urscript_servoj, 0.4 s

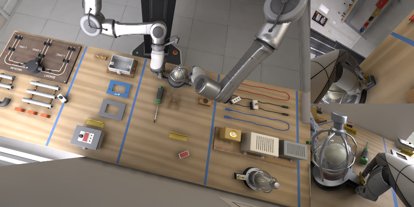R joints 25 22 -76 113 -10 -93 107, 463 10 866, 8 23 -97, 94 -33 0, 11, tips 16 32 134, 17 70 135, 7 49 67, -11 47 60. L joints 77 37 -116 67 -47 79 9, 517 162 892, -8 -23 -97, 97 -23 -3, 0, tips 17 -40 133, 17 -64 135, 7 -49 68, -11 -46 60. Torso joints 854. Base. Camera 865 -52 1675, -27 2 -96, 2 100 2
servoj([0.4388, 0.3753, -1.3271, 1.9750, -0.1832, -1.6218, 1.8725]) # right
rq_move(228) # right
set_thumb([0.016, 0.032, 0.134]) # right
set_index([0.017, 0.070, 0.135]) # right
set_middle([0.007, 0.049, 0.067]) # right
set_ring([-0.011, 0.047, 0.060]) # right
servoj([1.3463, 0.6380, -2.0183, 1.1623, -0.8220, 1.3710, 0.1556]) # left
rq_move(255) # left
set_thumb([0.017, -0.040, 0.133]) # left
set_index([0.017, -0.064, 0.135]) # left
set_middle([0.007, -0.049, 0.068]) # left
set_ring([-0.011, -0.046, 0.060]) # left
set_torso([0.854])
set_base([0.000, 0.000, 0.0000])

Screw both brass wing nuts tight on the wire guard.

servoj([0.4389, 0.3746, -1.3273, 1.9728, -0.1829, -1.6207, 1.8732]) # right
rq_move(216) # right
set_thumb([0.015, 0.028, 0.134]) # right
set_index([0.016, 0.075, 0.135]) # right
set_middle([0.007, 0.048, 0.068]) # right
servoj([1.3457, 0.6367, -2.0190, 1.1647, -0.8282, 1.3653, 0.1492]) # left
rq_move(248) # left
set_thumb([0.017, -0.038, 0.133]) # left
set_index([0.017, -0.064, 0.134]) # left
set_middle([0.007, -0.049, 0.067]) # left
set_ring([-0.011, -0.047, 0.061]) # left
set_base([0.000, 0.000, 0.0002])
